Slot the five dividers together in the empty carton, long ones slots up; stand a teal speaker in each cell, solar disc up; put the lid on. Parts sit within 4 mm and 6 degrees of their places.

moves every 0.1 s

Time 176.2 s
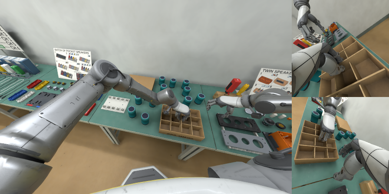C548 R607621331500600500433500574067t512509634i525592635m507593635r489543571e645509254 L560645333512599499402512519000t517459634i526445635m507444634r489453560e459551324

L499509499t498485495
L499506499t499487496i498506498m500504498
L499503499t499495498i499502499m500502499
L499502499t500501500i500500499m500499500
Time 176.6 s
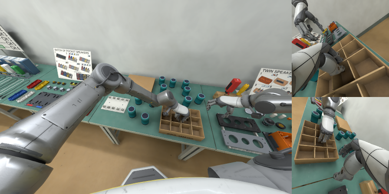C548 R607621331500600500433500574067t512509634i525592635m507593635r489543571e645509255 L560647333512599499402512519000t517459634i526444635m507443635r489453560e459554324

Li500499500
R498500499 L499500499t500501500m500499500
L500494499t500501500i500499500m500499500
L500487499
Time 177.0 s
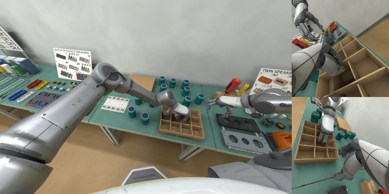C548 R607621331500600500433500574067t512509634i525592635m507593635r489543571e645509254 L561646333512599499402512519003t517461634i526443635m507442635r489453560e459554324

L499474499t499504500i500496500m500496500
L499463499t499507500i500490500m500491500r500502505
L499459498t498510500i500487500m500488500r500503507
L499461499t498511500i500486500m500487501r500503507
